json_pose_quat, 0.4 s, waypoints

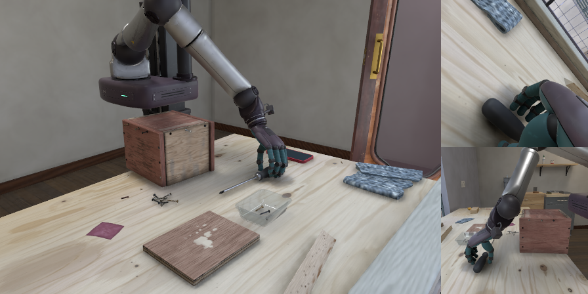R -12 555 19, 15 -2 -99, 6 100 -1, 48, tips 16 15 124, 21 78 125, 4 78 125, -13 74 121, -29 78 109. Camera 825 1052 422, -73 -60 -32, -64 77 0
{"arm": {"position": [-0.012, 0.555, 0.019], "rotation": [0.073, 0.032, 0.997, -0.006], "gripper": 0.048, "thumb": [0.016, 0.015, 0.124], "index": [0.021, 0.078, 0.125], "middle": [0.004, 0.078, 0.125], "ring": [-0.013, 0.074, 0.121], "little": [-0.029, 0.078, 0.109]}}

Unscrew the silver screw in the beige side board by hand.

{"arm": {"position": [-0.012, 0.555, 0.028], "gripper": 0.046, "thumb": [0.015, 0.017, 0.124], "index": [0.021, 0.078, 0.126], "middle": [0.004, 0.078, 0.126], "ring": [-0.013, 0.078, 0.121], "little": [-0.028, 0.080, 0.109]}}
